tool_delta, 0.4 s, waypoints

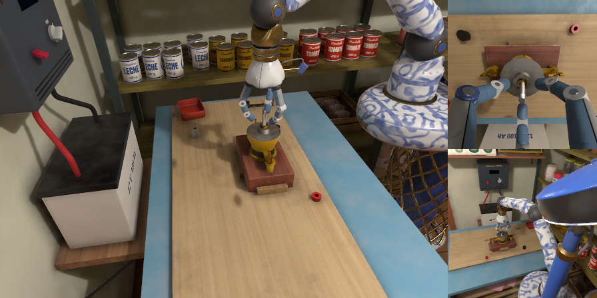R 84 404 683, 0 100 0, -38 0 -92, 45, tips 0 -30 147, 26 15 146, -26 15 146. Base. Camera 593, -3 60 80, 100 5 0

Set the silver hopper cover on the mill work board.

R500500533500500499493t500505500i496498500m504498500 B500500500
